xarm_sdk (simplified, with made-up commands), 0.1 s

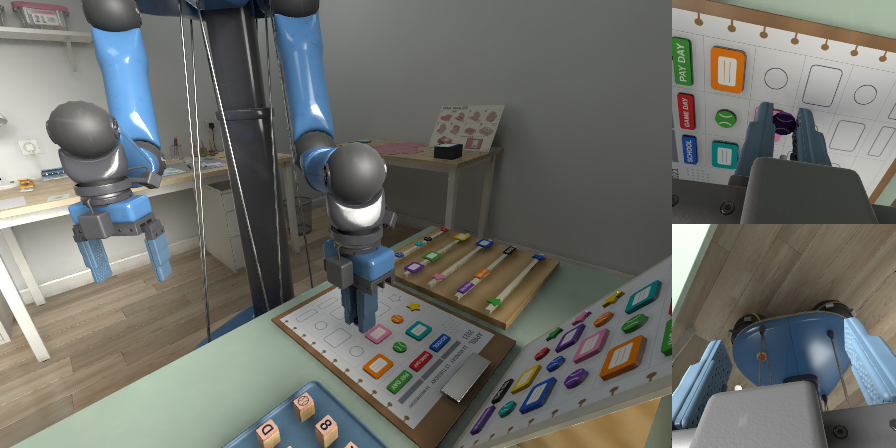R 500 -27 116, 0 0 -100, 0 -100 0, 94. L 540 340 50, -1 0 -100, -71 -71 0, 19. Base. Camera 936 339 362, -93 -6 -37, -5 100 -5
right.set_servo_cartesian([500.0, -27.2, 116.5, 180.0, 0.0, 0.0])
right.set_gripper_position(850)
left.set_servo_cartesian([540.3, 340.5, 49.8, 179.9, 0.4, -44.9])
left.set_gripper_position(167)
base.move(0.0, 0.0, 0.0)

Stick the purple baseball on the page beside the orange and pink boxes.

right.set_servo_cartesian([499.8, -27.1, 116.5, 180.0, 0.0, 0.0])
left.set_servo_cartesian([561.4, 334.0, 41.4, 180.1, 0.1, -44.9])
left.set_gripper_position(0)
base.move(0.0, -0.1, 0.0)
